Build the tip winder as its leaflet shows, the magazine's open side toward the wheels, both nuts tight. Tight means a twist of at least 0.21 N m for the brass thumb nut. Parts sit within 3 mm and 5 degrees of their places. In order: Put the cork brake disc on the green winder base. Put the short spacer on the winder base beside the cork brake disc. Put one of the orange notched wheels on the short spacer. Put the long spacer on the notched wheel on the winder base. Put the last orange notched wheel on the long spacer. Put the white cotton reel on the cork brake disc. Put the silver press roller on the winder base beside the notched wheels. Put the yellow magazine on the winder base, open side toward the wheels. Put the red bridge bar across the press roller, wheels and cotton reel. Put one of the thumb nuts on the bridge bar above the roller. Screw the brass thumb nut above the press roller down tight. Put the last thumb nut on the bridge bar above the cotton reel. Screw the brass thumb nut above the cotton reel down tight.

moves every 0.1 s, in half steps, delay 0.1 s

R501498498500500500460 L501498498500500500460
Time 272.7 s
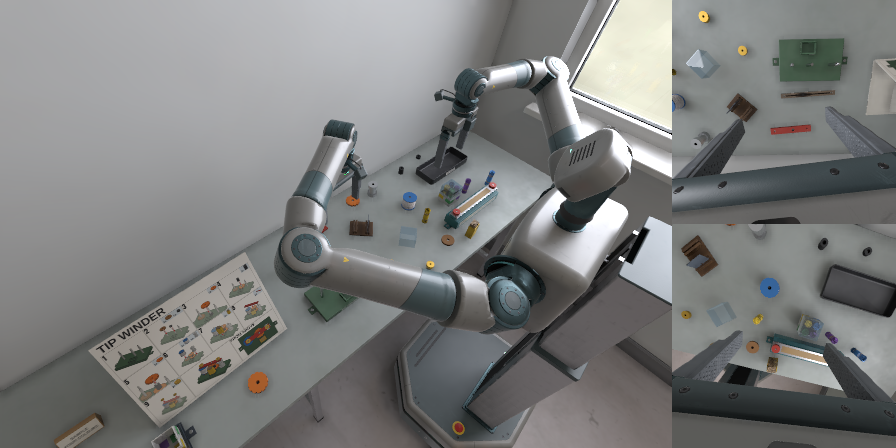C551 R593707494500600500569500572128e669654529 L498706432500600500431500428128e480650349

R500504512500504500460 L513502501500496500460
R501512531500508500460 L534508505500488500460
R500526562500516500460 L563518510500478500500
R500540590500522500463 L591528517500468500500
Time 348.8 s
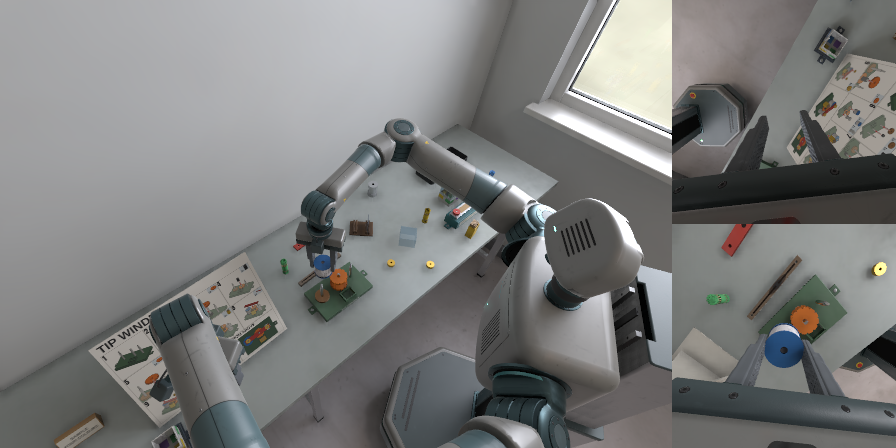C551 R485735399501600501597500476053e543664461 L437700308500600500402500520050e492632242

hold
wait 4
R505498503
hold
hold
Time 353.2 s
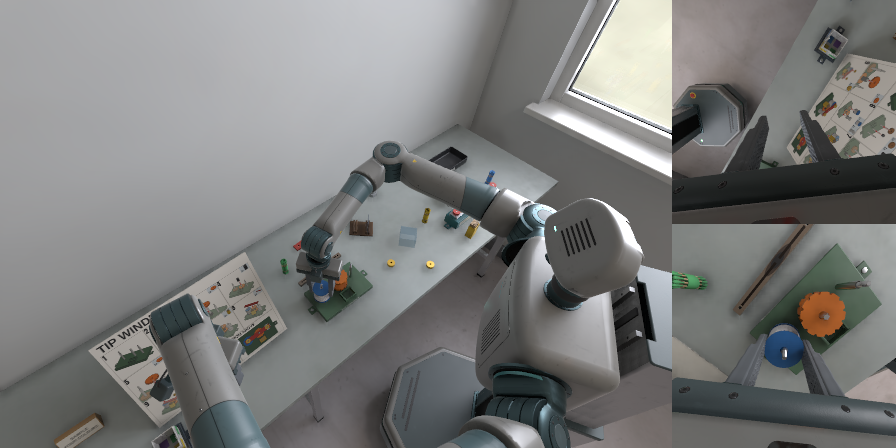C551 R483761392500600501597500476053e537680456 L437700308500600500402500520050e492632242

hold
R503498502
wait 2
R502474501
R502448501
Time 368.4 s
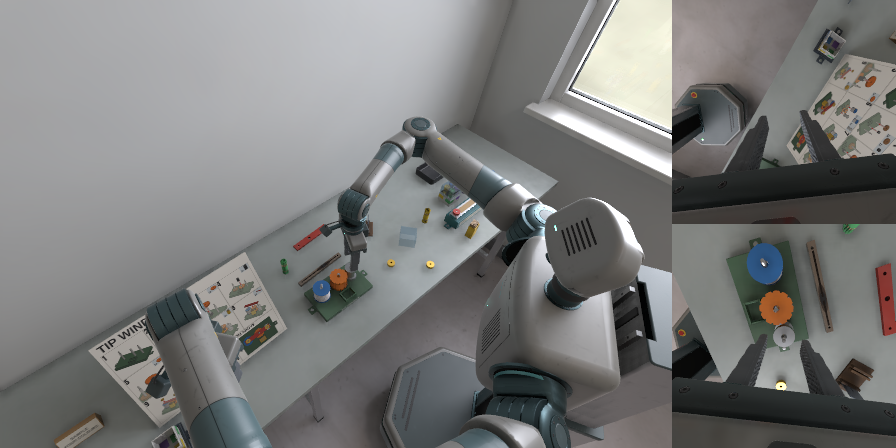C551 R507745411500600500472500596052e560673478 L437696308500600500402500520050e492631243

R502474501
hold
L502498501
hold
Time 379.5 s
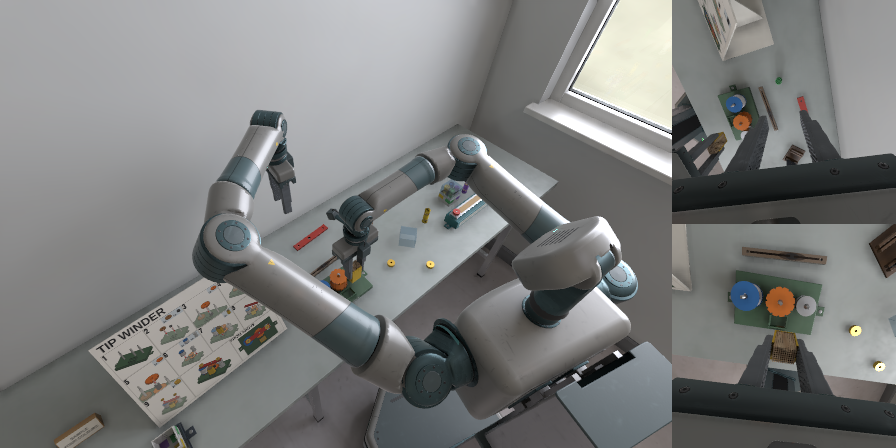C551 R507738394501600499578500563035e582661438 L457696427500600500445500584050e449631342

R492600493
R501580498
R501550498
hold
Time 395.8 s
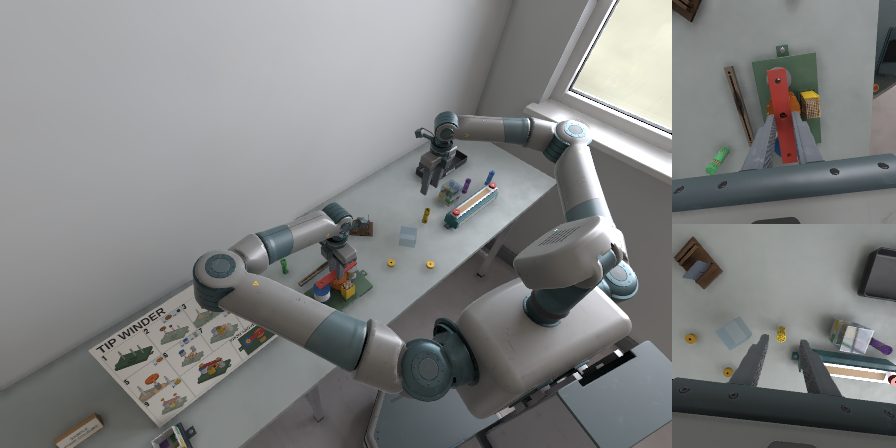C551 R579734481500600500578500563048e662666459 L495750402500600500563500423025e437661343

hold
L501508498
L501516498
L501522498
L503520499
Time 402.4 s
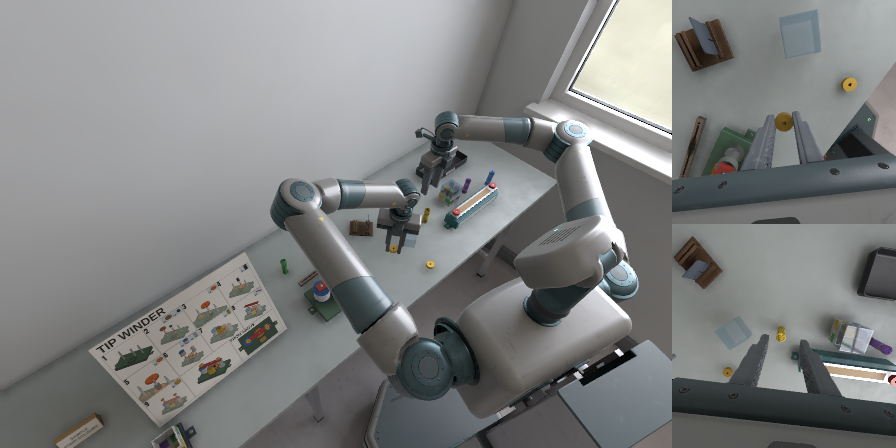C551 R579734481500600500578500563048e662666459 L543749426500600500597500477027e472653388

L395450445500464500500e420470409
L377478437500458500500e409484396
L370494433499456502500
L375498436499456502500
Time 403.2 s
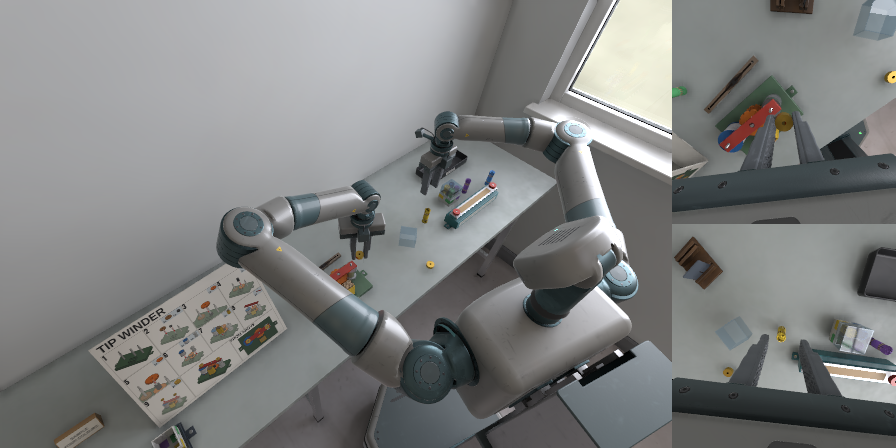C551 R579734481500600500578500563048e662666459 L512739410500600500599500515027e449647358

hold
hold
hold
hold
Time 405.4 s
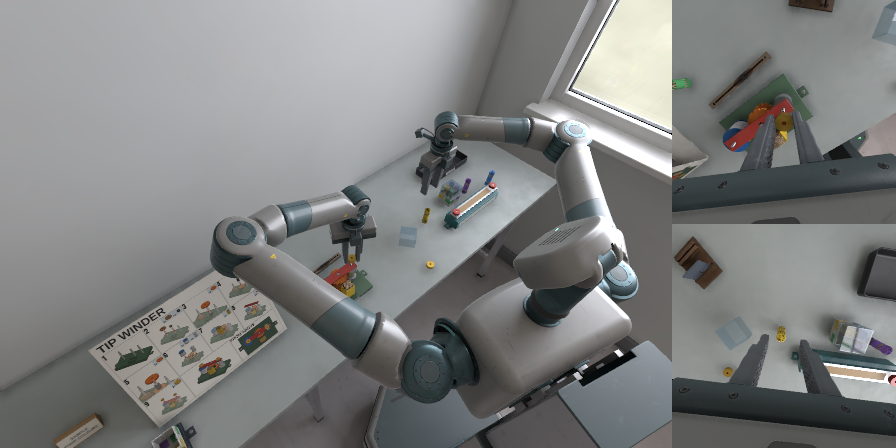C551 R579734481500600500578500563048e662666459 L507743411501600500598500520027e447651356

L500528500
L501528498
L501528498
L501528498
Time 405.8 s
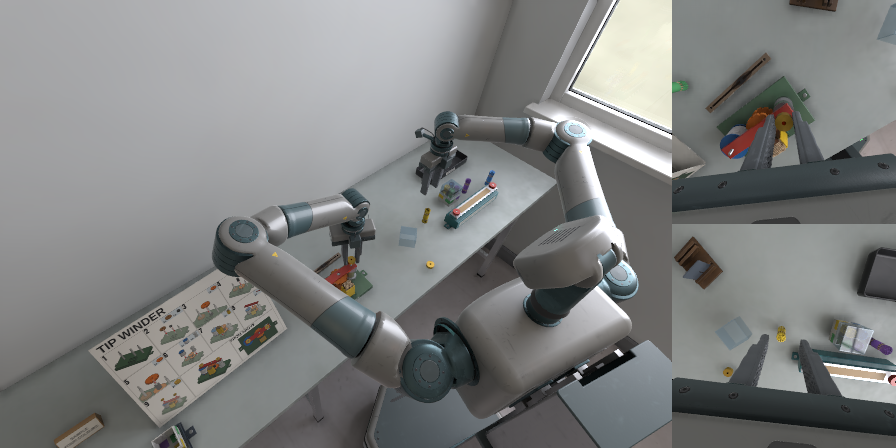C551 R579734481500600500578500563048e662666459 L507747412501600500598500520027e447652358

L501520498
L501512498
hold
hold
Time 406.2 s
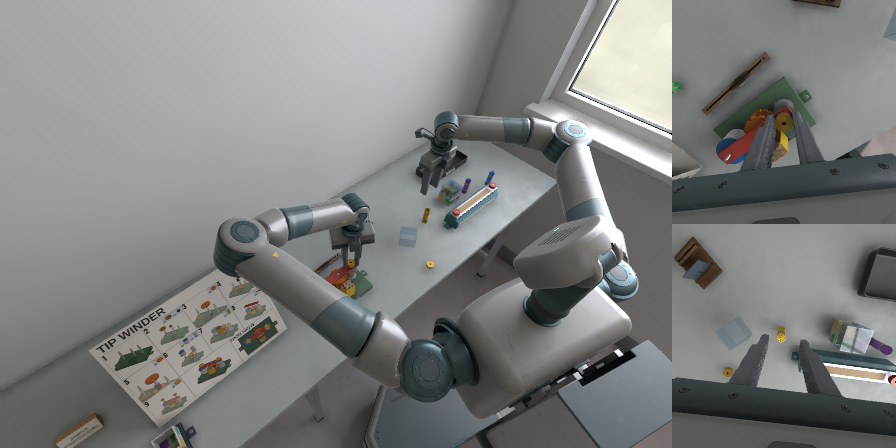C551 R579734481500600500578500563048e662666459 L507751411500600500598500520027e447654359

L503500499500546500500
L503500499500590500500
L503500499500630500500e498514503
L503500499500646500500
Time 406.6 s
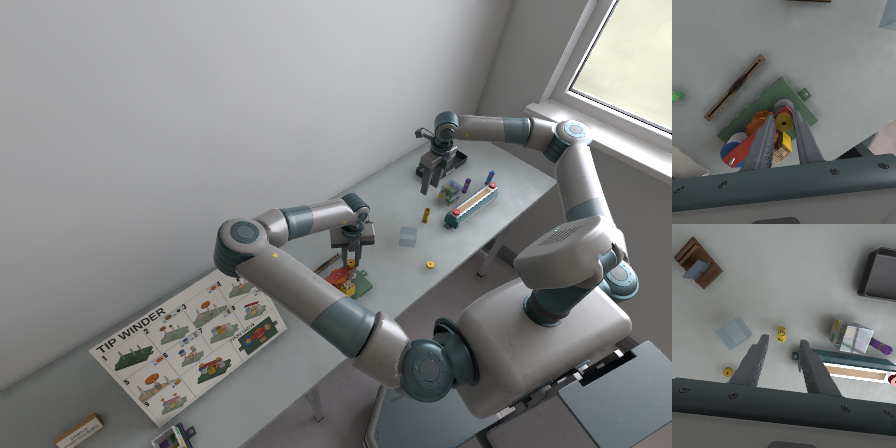C551 R579734481500600500578500563048e662666459 L507751411500600500600500504027e447655359

L503500499500652500500
L501502498500654500500e498514503
L501502498500656500500
L501502498500656500500
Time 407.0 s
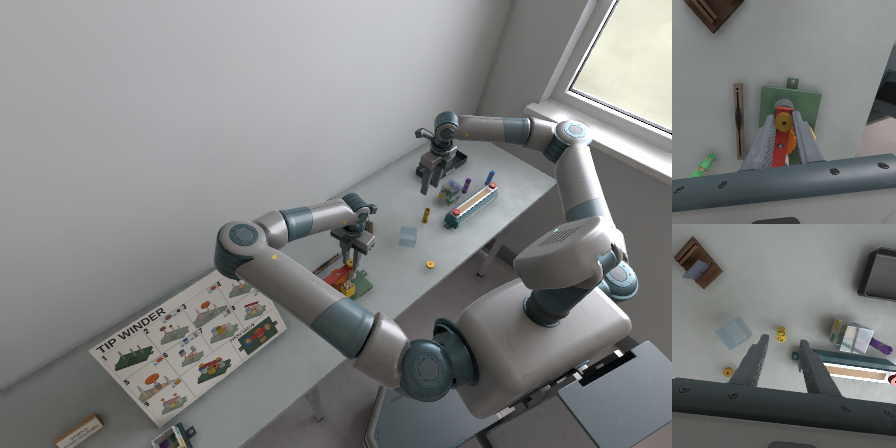C551 R579734481500600500578500563048e662666459 L507751411500600500575500434027e446657359

L501502498500656500500e496512500
L501500498500656500500
L501500498500658500500
L501502498500658500500e497514501
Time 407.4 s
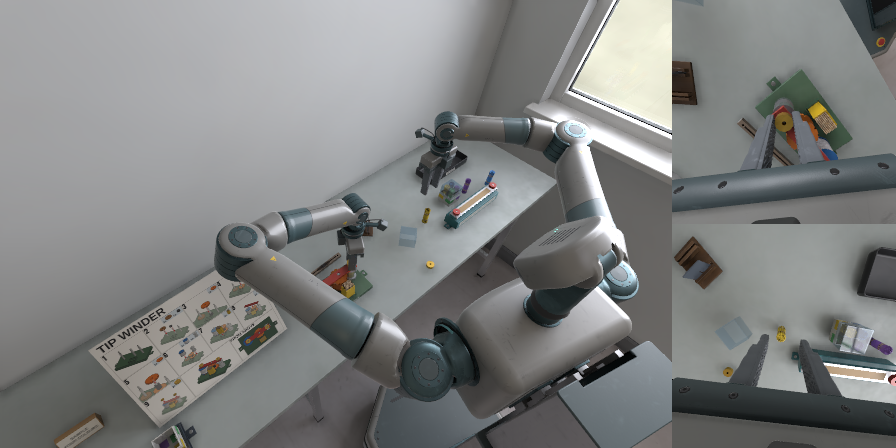C551 R579734481500600500578500563048e662666459 L507751411500600500504500400027e446658359

L501502498500656500500
L501502498500656500500
L501502498500656500500e500516504
L501500498500656500500
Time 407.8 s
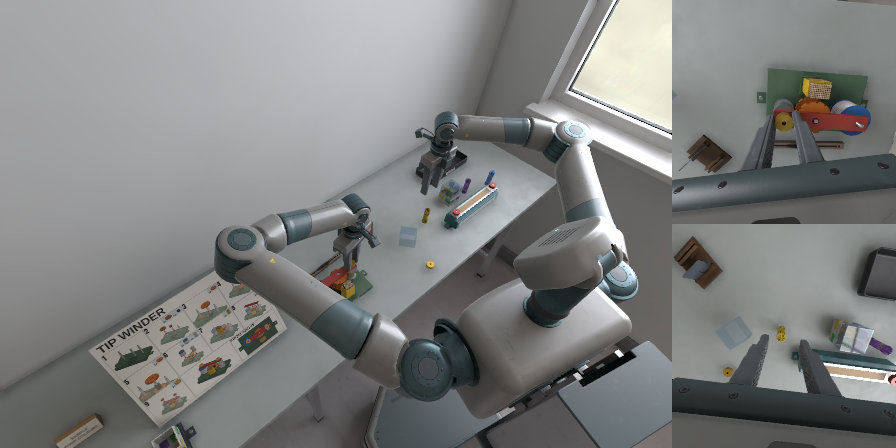C551 R579734481500600500578500563048e662666459 L507751411500600500430500428027e445660358

L503500499500656500500e497510501
L503502499500656500500
L503500499500658500500e502512505
L503500499500650500500
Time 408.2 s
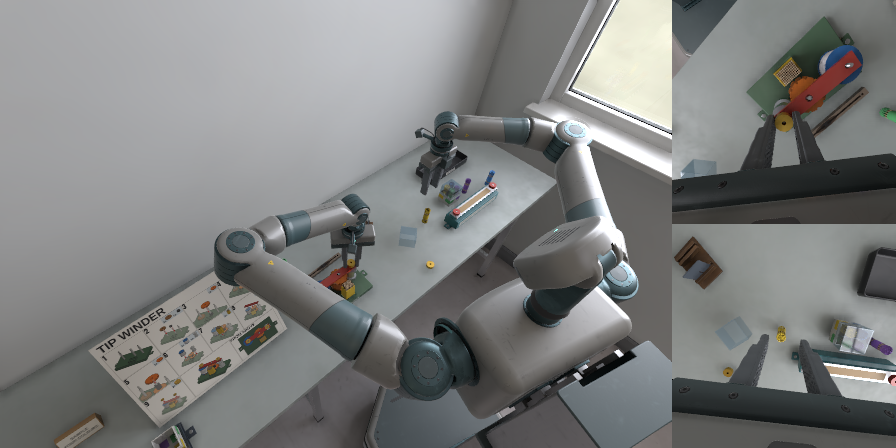C551 R579734481500600500578500563048e662666459 L507751411500600501400500501027e444662358

L503500499500612500500
L503500499500568500500
hold
hold
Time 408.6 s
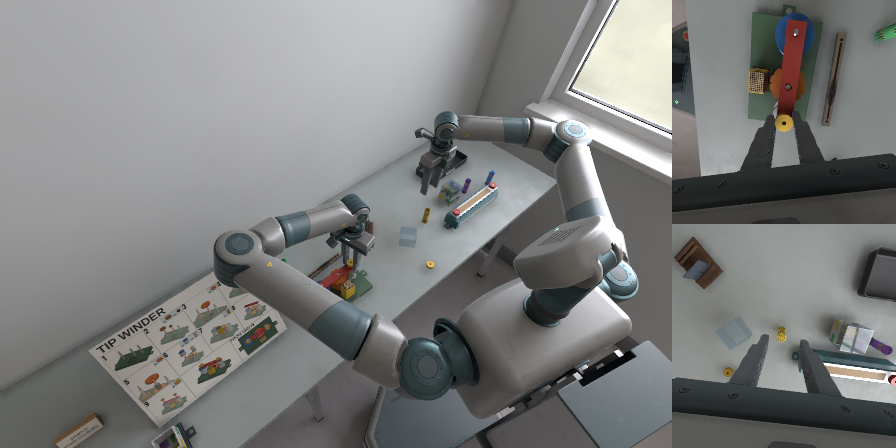C551 R579734481500600500578500563048e662666459 L507751411500600500421500561027e444663358

hold
hold
L503500499500500500512
hold
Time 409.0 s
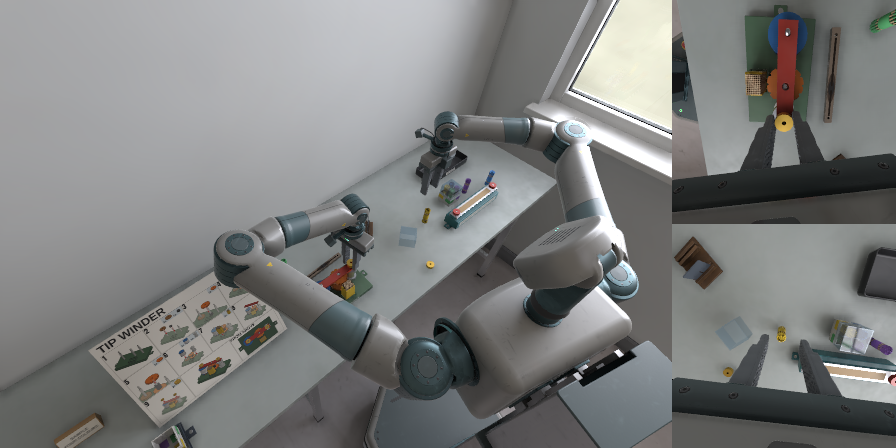C551 R579734481500600500578500563048e662666459 L507751411500600500424500565027e444663358

hold
hold
L499498497500494500500
L499498497500458500500e502496501
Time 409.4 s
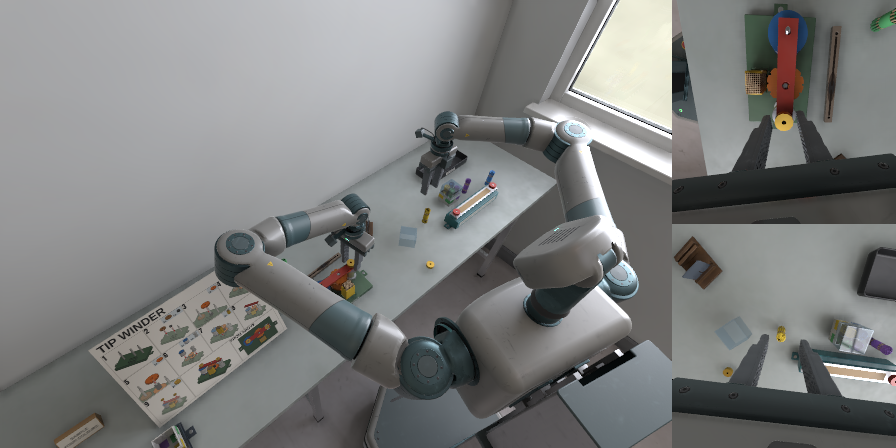C551 R579734481500600500578500563048e662666459 L507751412500600500424500565039e444663358

L501498498500414500500
L501498498500378500500e506492506
L501498498500360500500
L501498498500354500500e506490506
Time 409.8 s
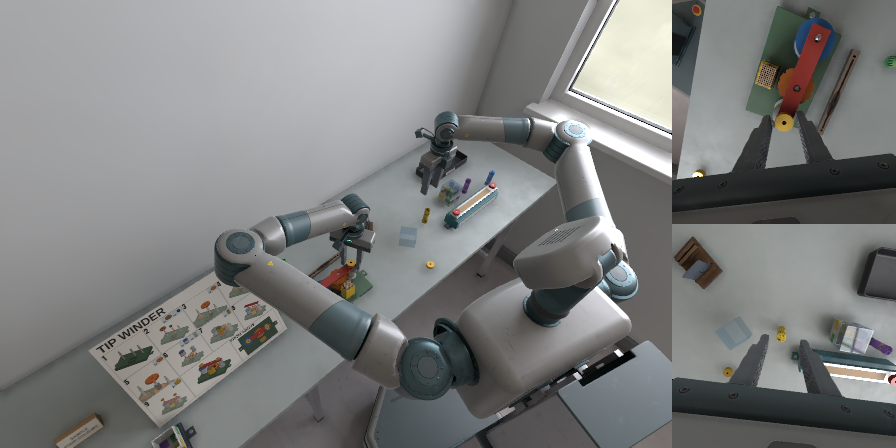C551 R579734481500600500578500563048e662666459 L507751411500600500404500528039e444663358

L501500498500350500500
L501498498500350500500
L501498498500348500500e506494506
L501498498500350500500
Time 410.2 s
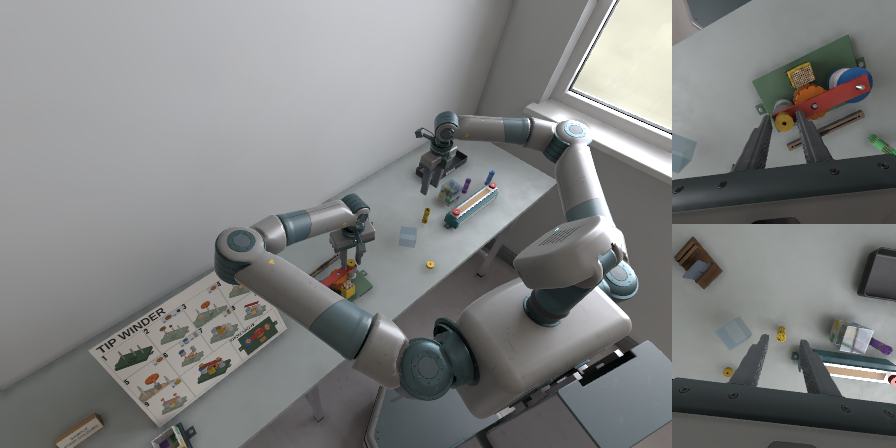C551 R579734481500600500578500563048e662666459 L507751411500600500412500453039e445661358

L501498498500350500500e508490507
L501500498500350500500
L501498498500350500500e505488503
L501498498500348500500
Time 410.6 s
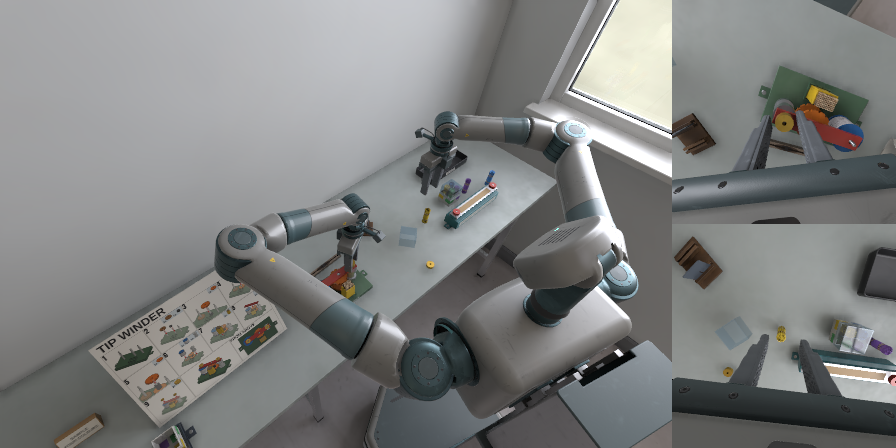C551 R579734481500600500578500563048e662666459 L507751411500600500471500404039e445660359

L501498498500348500500
L501498498500348500500e503488502
L501500498500350500500
L501498498502350501500
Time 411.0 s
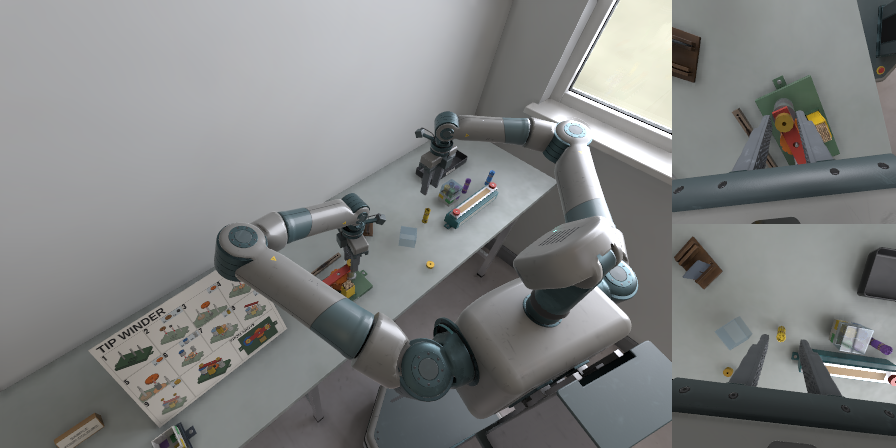C551 R579734481500600500578500563048e662666459 L507751411500600499548499412039e446658359

L501498498502350501500e505490503
L501498498500350500500
L501498498500350500500e507486504
L501498498500350500500
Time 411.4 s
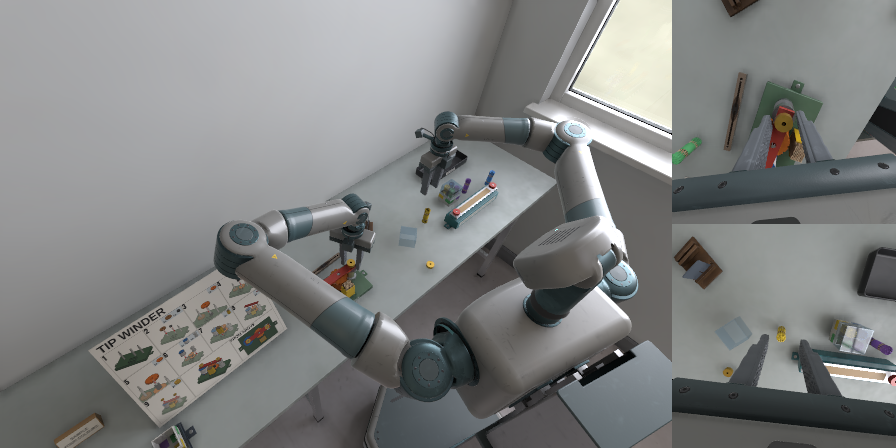C551 R579734481500600500578500563048e662666459 L507751411500600500596500472039e446656359

L501498498499350502500
L501498498500350500500e505488503
L501498498500348500500
L501498498500348500500
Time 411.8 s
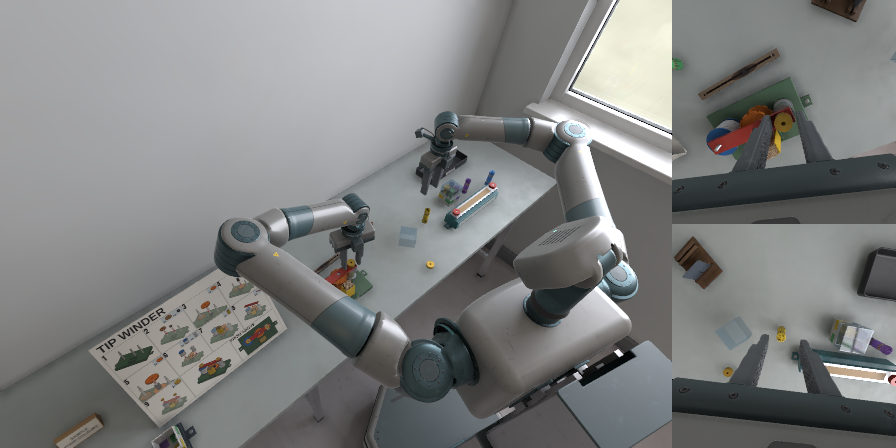C551 R579734481500600500578500563048e662666459 L507751412500600500588500548039e447654359

L502498497500348500500e509486505
L501500498500350500500
L501498498500358500480
L501496498500394500500
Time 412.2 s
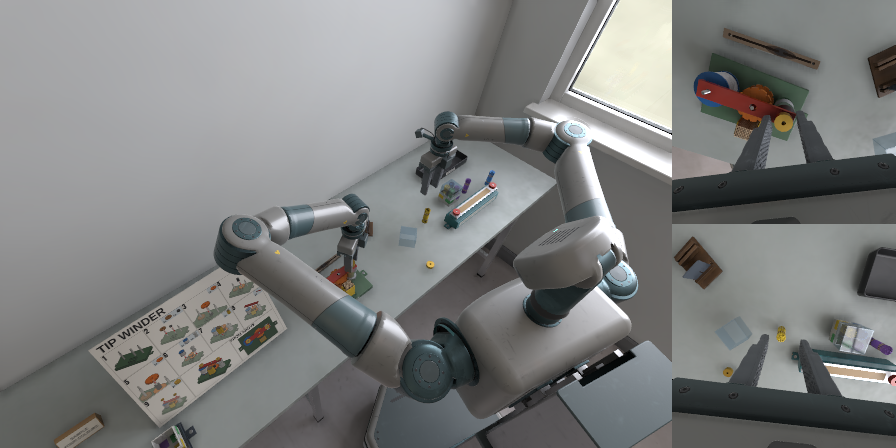C551 R579734481500600500578500563048e662666459 L507751411501600500528500596037e448652359

L501496498500442500500
L501496498500514500500e504498505
L501496498500576500500
L501496498500620500490
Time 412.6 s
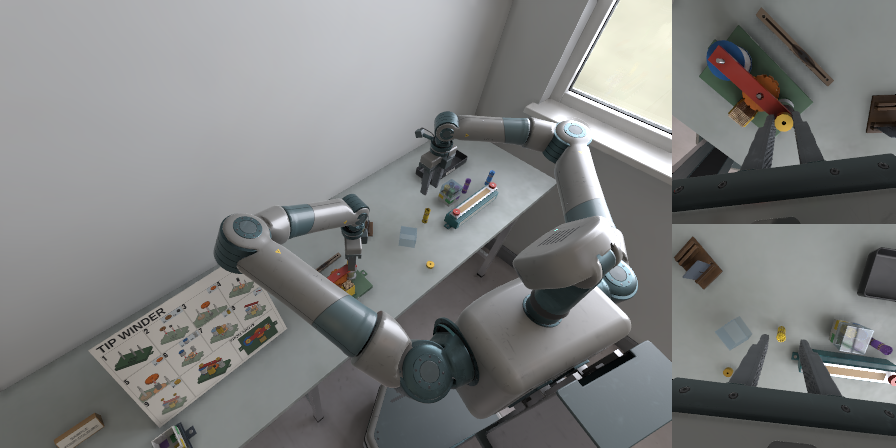C551 R579734481500600500578500563048e662666459 L507751411501600500501500600027e448651359

L501496498500640500500e496514502
L501496498500648500500
L500496500500650500500
L500496500500652500500e496516502
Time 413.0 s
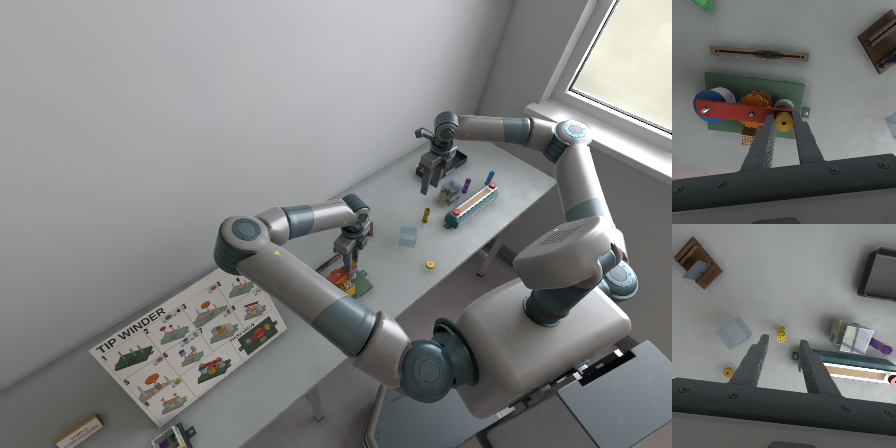C551 R579734481500600500578500563048e662666459 L507751411500600500566500575027e447653359

L502496501500652500500
L502496501500652500500
L502496501500650500500e496512502
L502496501500650500500
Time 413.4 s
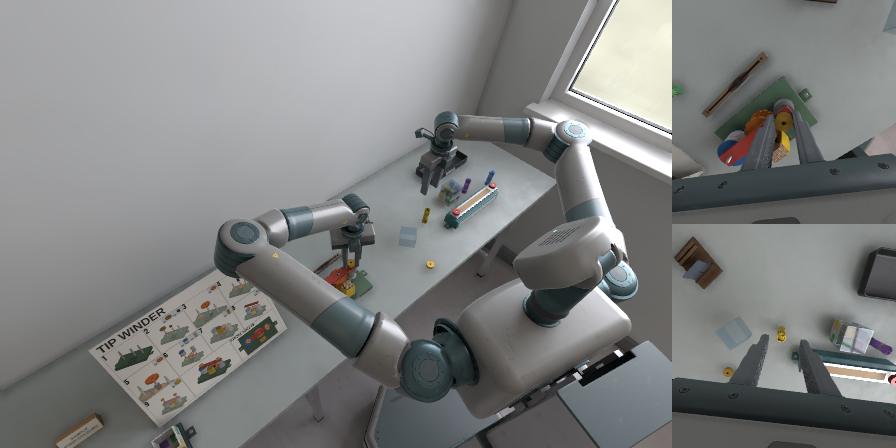C551 R579734481500600500578500563048e662666459 L507751411500600499600500506027e447655359

L502496501501652498500
L503496499501652498500e497512501
L503496499501652498500
L503496499501652498500
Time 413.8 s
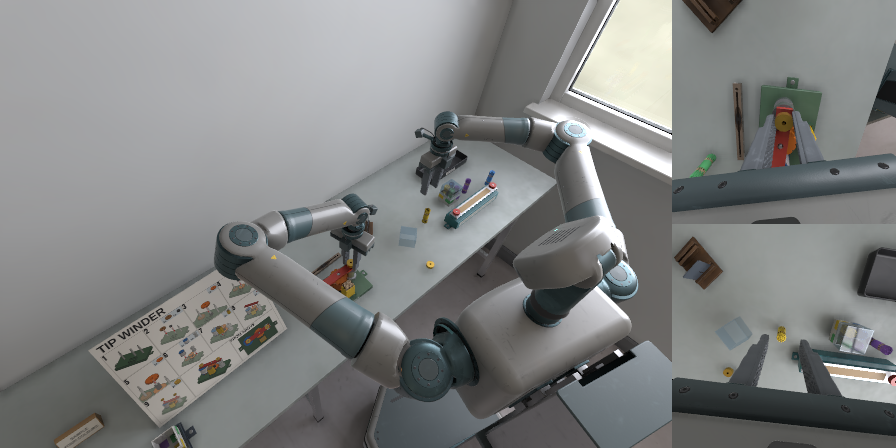C551 R579734481500600500578500563048e662666459 L507751411500600499575500433027e446657359

L503496499501652498500e499514502
L503496499500652500500
L503496499500650500500
L503496499500650500500e499510502
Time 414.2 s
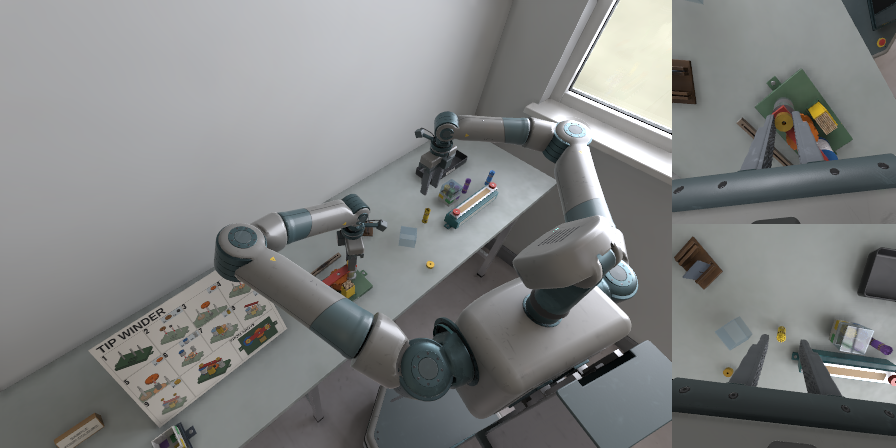C551 R579734481500600500578500563048e662666459 L507751411499600500505500400027e445659359

L503496499498652499500
L503496499498652499500
L503496499498652499500e497508501
L503496499500652500500
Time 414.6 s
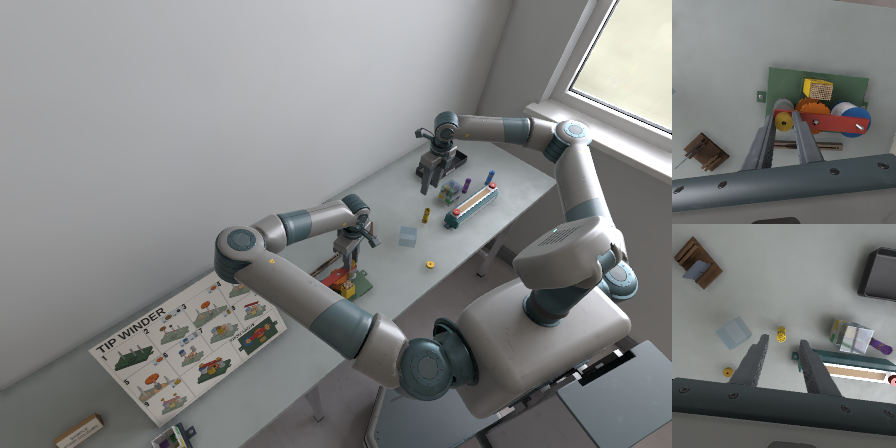C551 R579734481500600500578500563048e662666459 L507751411500600500433500426027e445660358

L503496499500652500500
L503496499500652500500e497510501
L503496499500650500500
L503496499500650500500e499506502
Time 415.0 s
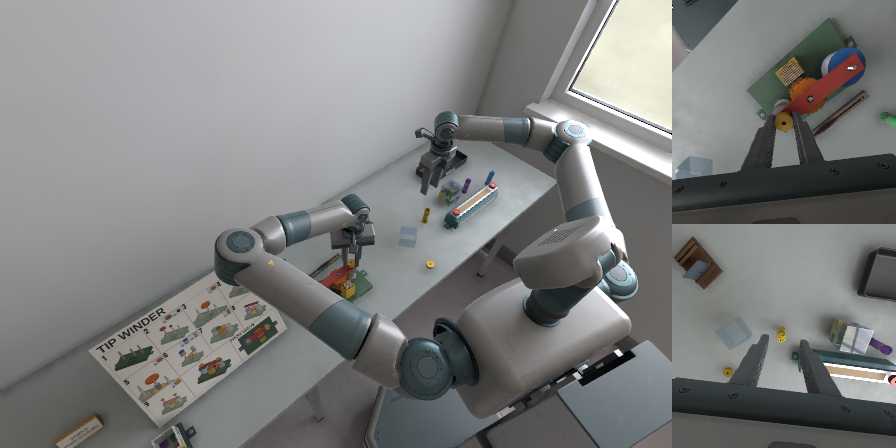C551 R579734481500600500578500563048e662666459 L507751412500600500400500496027e444662358

L501496498500644500500
L501496498500608500500
hold
hold
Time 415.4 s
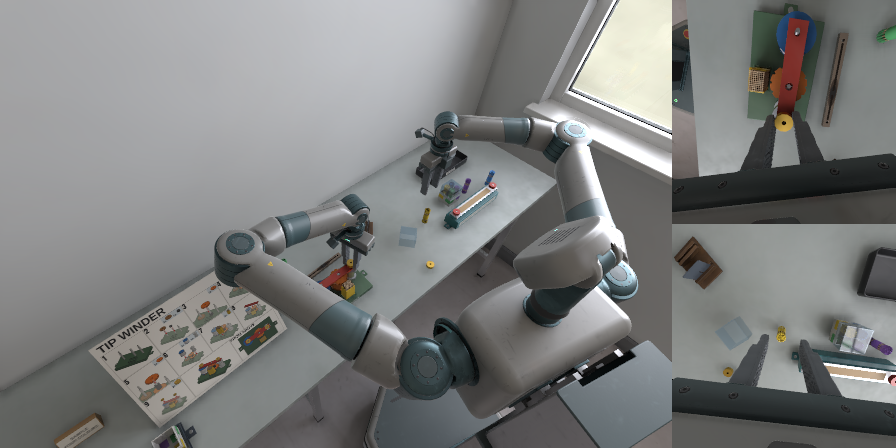C551 R579734481500600500578500563048e662666459 L507752411500600500421500561027e444663358

L501496498500510500500
hold
hold
hold
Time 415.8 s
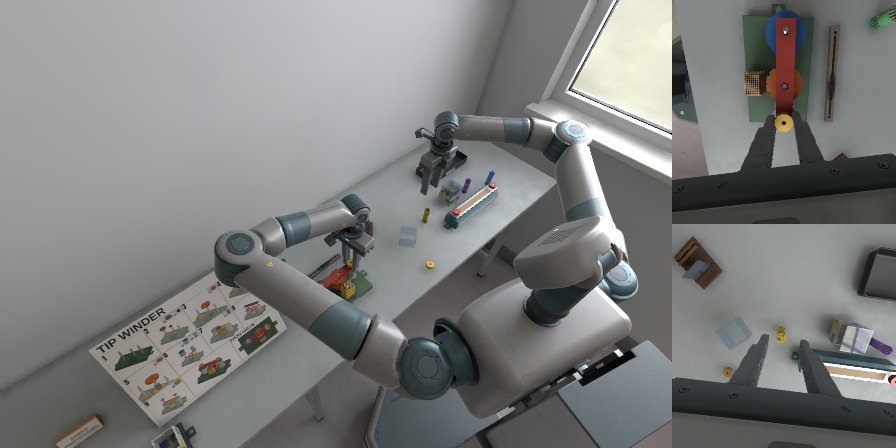C551 R579734481500600500578500563048e662666459 L507752411500600500425500567027e444664358

hold
hold
L501494498
hold
hold
L501494498500500500512
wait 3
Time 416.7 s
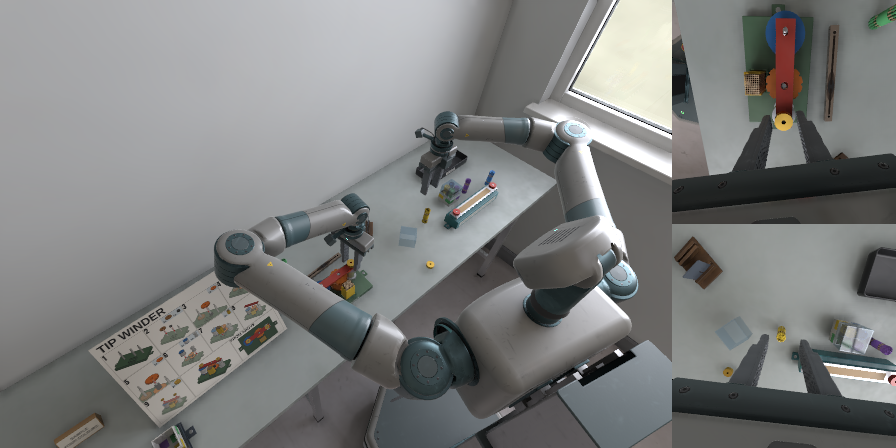C551 R579734481500600500578500563048e662666459 L507751412500600500425500567039e444663358

L501500498500476500500
L501498498500434500500e504496505
L501498498500394500500
L501498498500366500500e506492506
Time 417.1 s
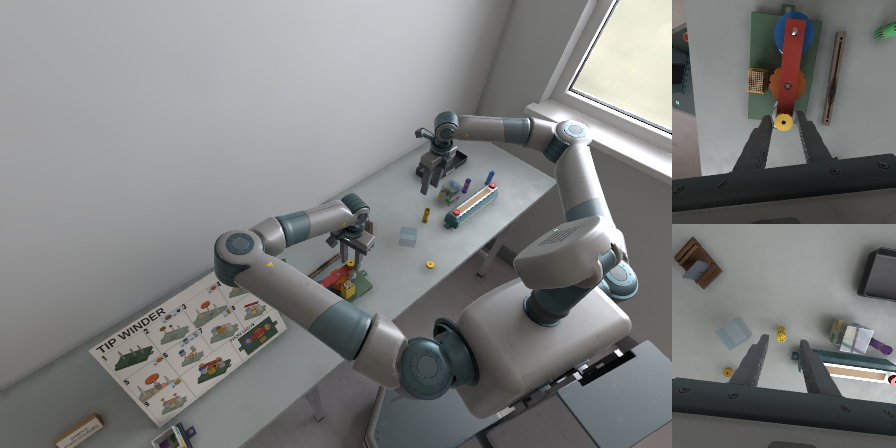C551 R579734481500600500578500563048e662666459 L507751412500600500415500553039e444663358

L501498498500354500500
L499498497500350500500e503490502
L501498498500350500500
L501498498500348500500
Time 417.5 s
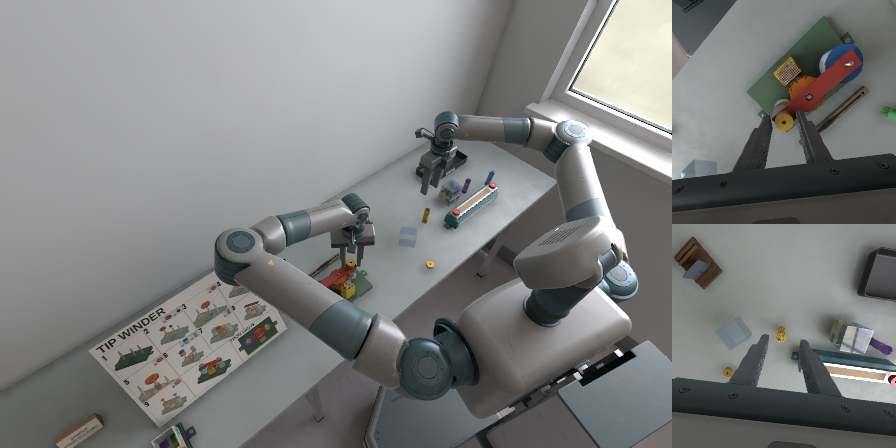C551 R579734481500600500578500563048e662666459 L507751412500600500402500482039e444662358

L501498498500348500500e506490506
L501498498500348500500
L501498498500348500500
L502498497500348500500e503490502
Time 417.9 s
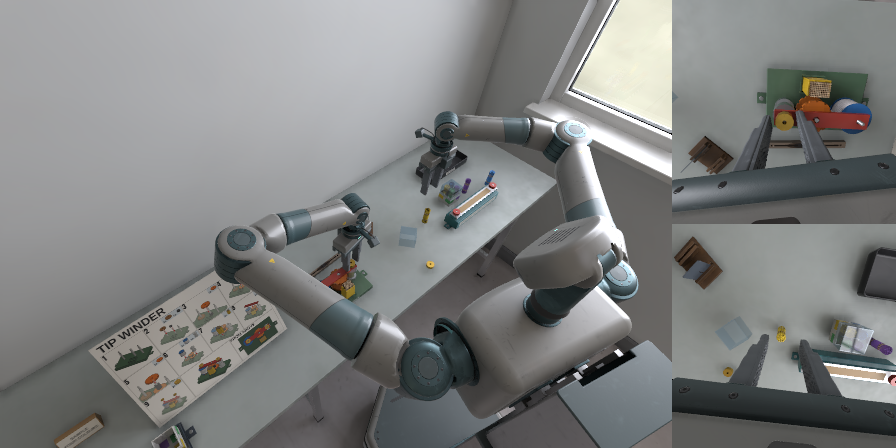C551 R579734481500600500578500563048e662666459 L507751412500600500444500417039e445660358

L501498498500348500500
L501498498500348500500
L501498498500348500500e505486503
L501498498500348500500
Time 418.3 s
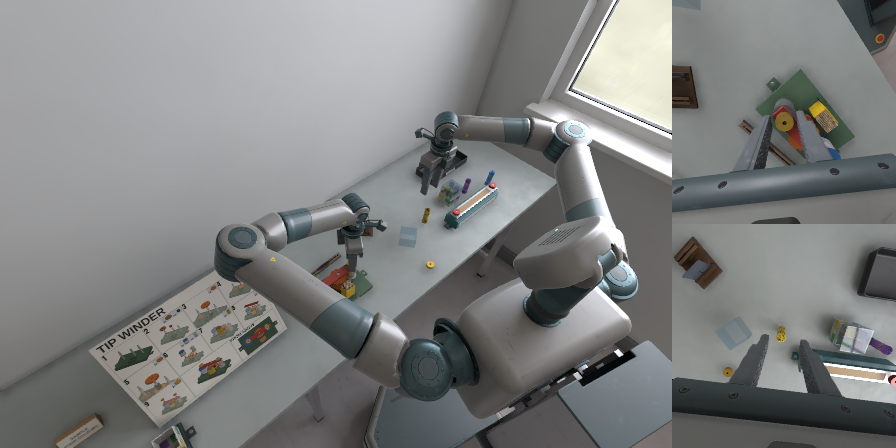C551 R579734481500600500578500563048e662666459 L507751412500600500520500402039e445659359

L501498498500348500500
L501498498500348500500
L501498498500348500500e505490503
L501498498500348500500
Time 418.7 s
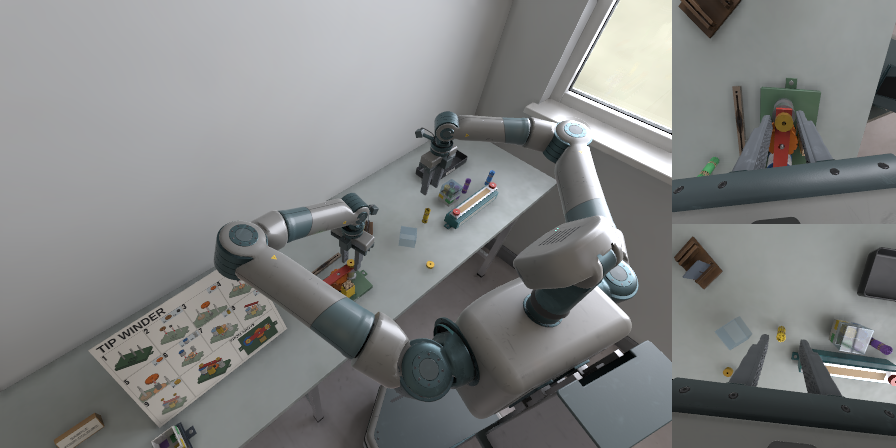C551 R579734481500600500578500563048e662666459 L507751412500600500584499446039e446657359

L501498498499348502500
L501498498499348502500e508486507
L501498498499348502500
L501498498502348501500
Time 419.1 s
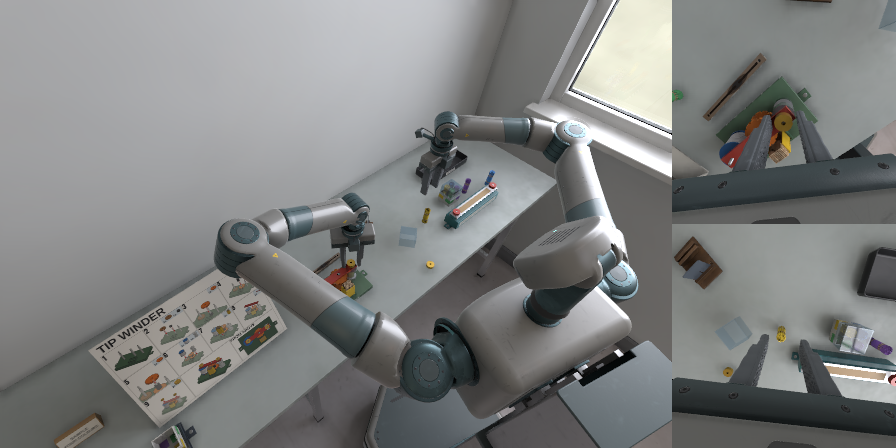C551 R579734481500600500578500563048e662666459 L507751412500600499598500522039e447655359

L501498498502348501500e507486504
L501498498502348501500
L501498498500348500500e509482505
L500500496500348500500
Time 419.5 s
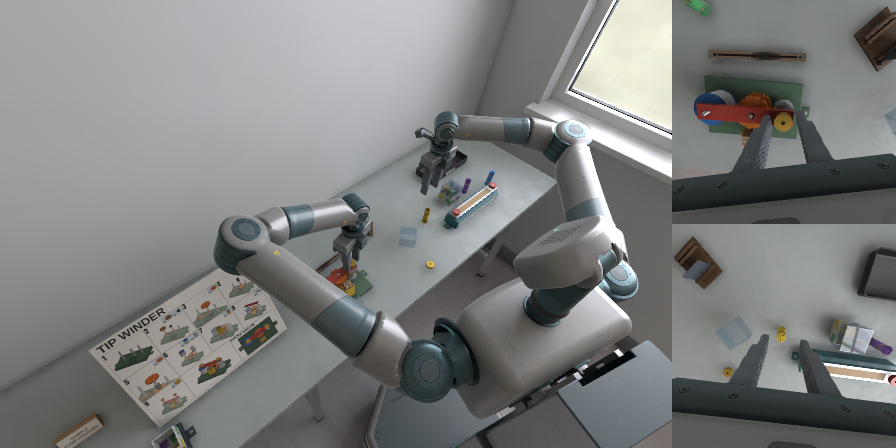C551 R579734481500600500578500563048e662666459 L507751412500600500553500585039e447652359

L501498498500372500500
L501498498500414500500
hold
hold
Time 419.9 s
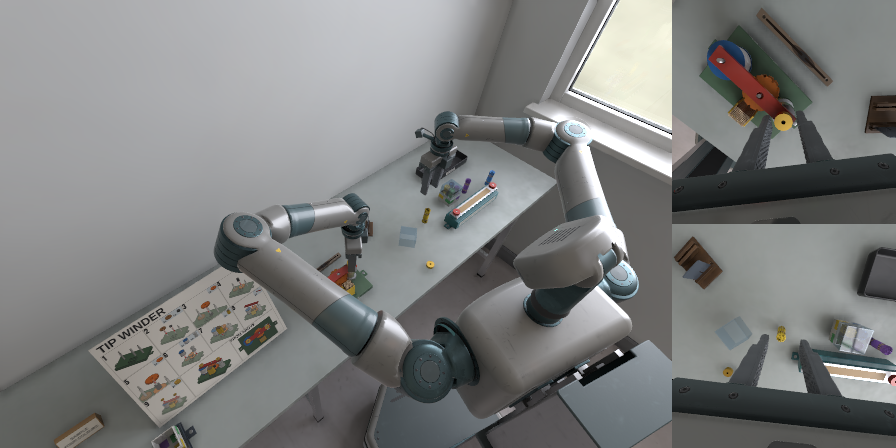C551 R579734481500600500578500563048e662666459 L507751412500600500492500600039e448650359

L501498498500494500480
hold
hold
hold
L501498498500524500492
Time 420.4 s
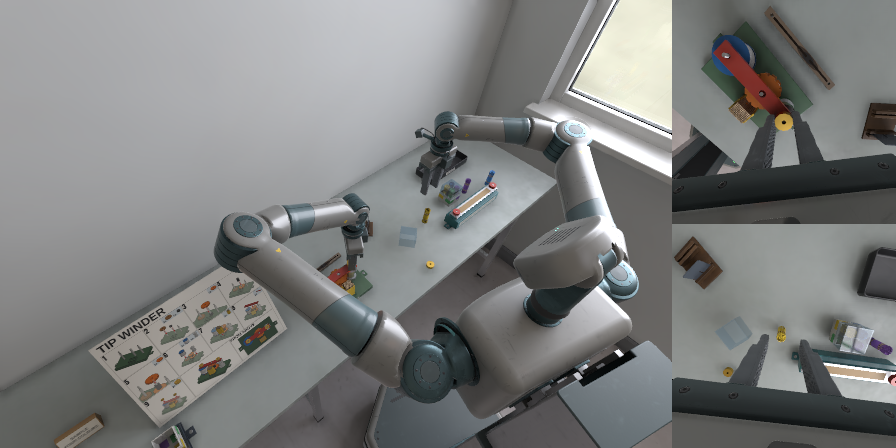C551 R579734481500600500578500563048e662666459 L507751411500600500488500599026e448650359

L501498498500566500500e499506502
L501498498500608500500
L501498498500634500500
L501498498500646500500e495516502
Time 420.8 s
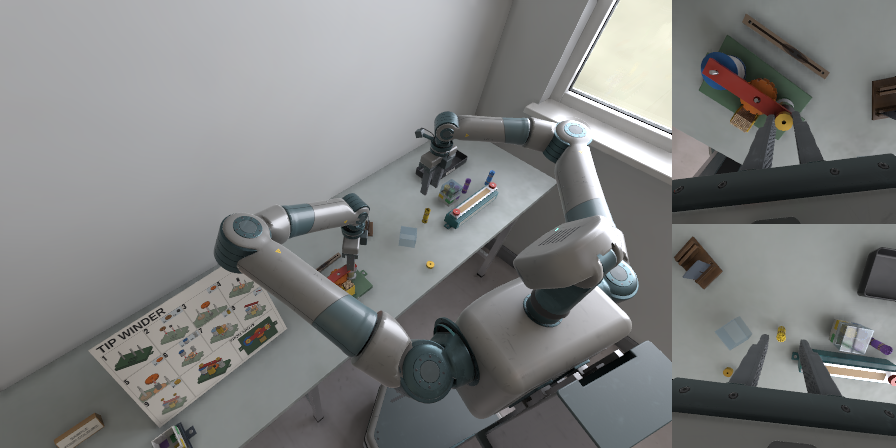C551 R579734481500600500578500563048e662666459 L507751411500600500521500598026e448651359

L500498500500650500500
L500498500500652500500
L500498500500652500500e496516502
L500498500500652500500
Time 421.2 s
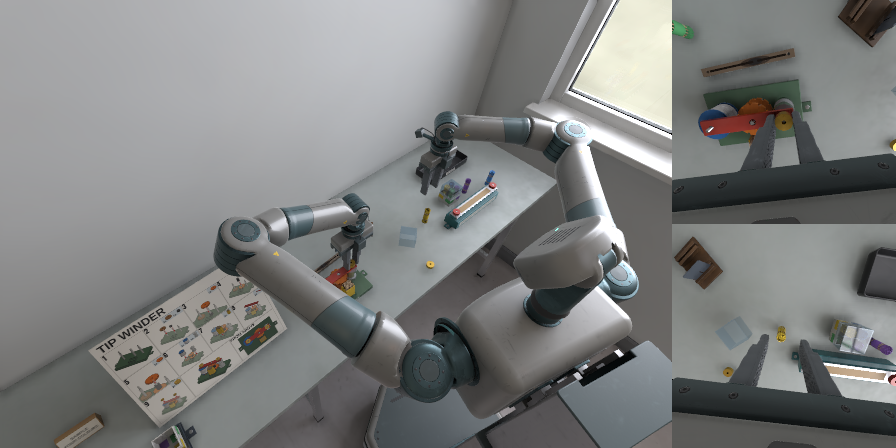C551 R579734481500600500578500563048e662666459 L507751411500600500584500555026e447653359

L500498500500652500500e497510501
L502498501500652500500
L502498501500652500500
L502498501500652500500e496514502
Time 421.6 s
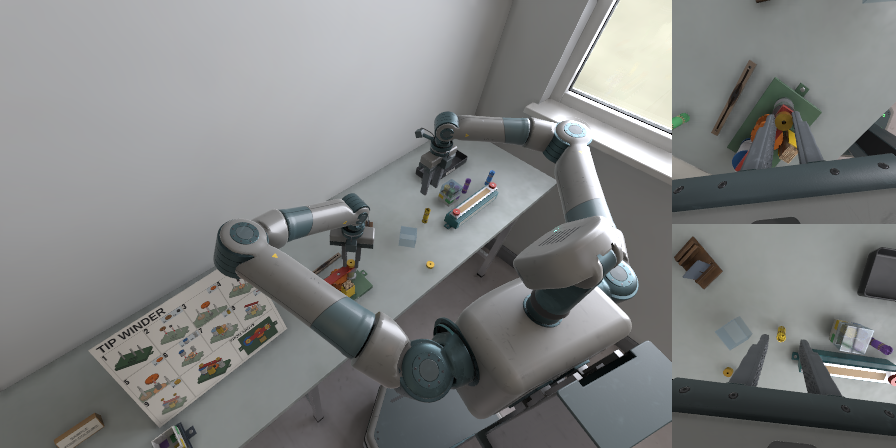C551 R579734481500600500578500563048e662666459 L507751411500600500598500479026e446655359

L502498501500652500500
L503498499500652500500
L503498499500652500500e496514500
L503498499500652500500
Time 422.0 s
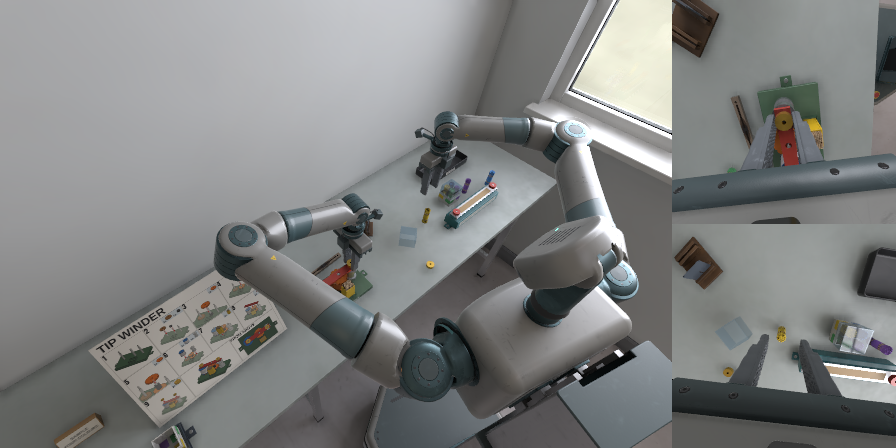C551 R579734481500600500578500563048e662666459 L507751411500600500553500415026e446657359

L503498499500652500500e499510502
L503498499498652499500
L503498499498652499500e500512504
L503498499498652499500
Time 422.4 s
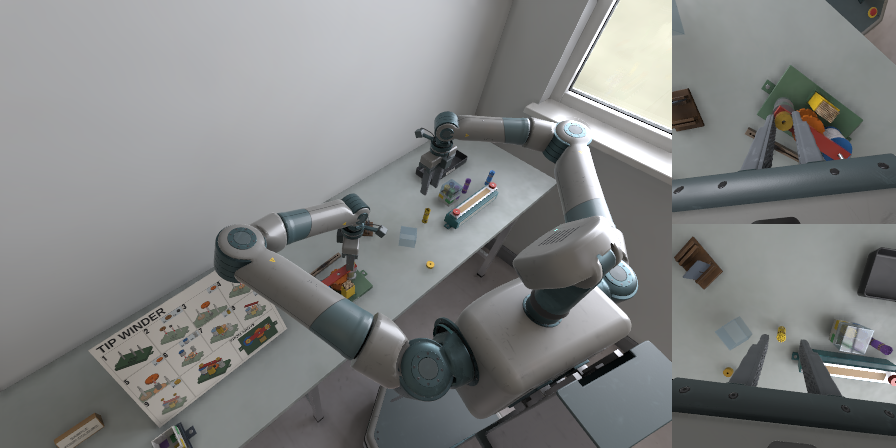C551 R579734481500600500578500563048e662666459 L507751411500600500477500403026e445659358

L503498499498652499500e500512504
L503498499500652500500
L503498499500652500500e499506502
L503498499500652500500
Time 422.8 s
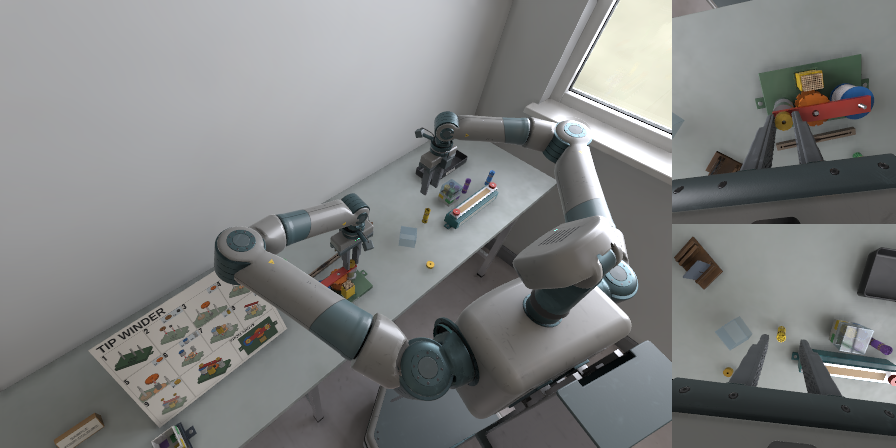C551 R579734481500600500578500563048e662666459 L507751411500600500415500448026e445661358

L501498498500652500500
L501498498500652500500e499510502
L501498498500652500500
L501498498500630500500
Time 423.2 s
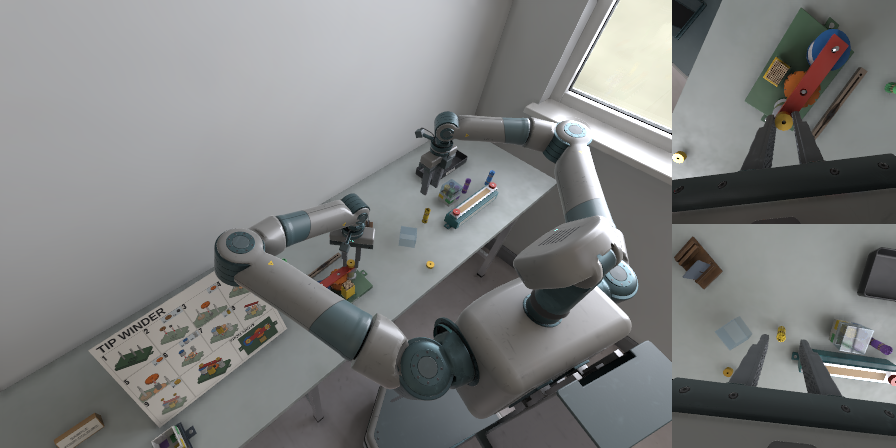C551 R579734481500600500578500563048e662666459 L507751412500600500403500524026e444662358

L501498498500588500500
hold
hold
hold
